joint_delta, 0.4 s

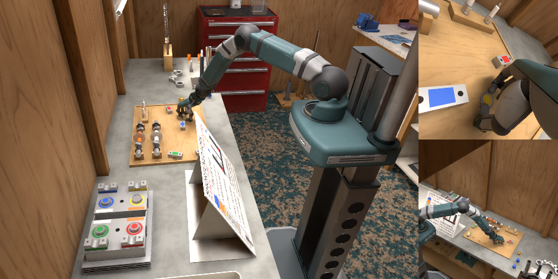R joints 48 71 77 -5 0, 519 -482 5, 0 0 -100, 67 -74 0, 13, tips 18 27 107, 18 65 108, 6 44 67. Torso joints 759. Base. Camera 533 873 846, -8 -81 -58, -100 9 2

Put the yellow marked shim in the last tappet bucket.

R497468526506500487t500504498i501494498m500500495 B500500500
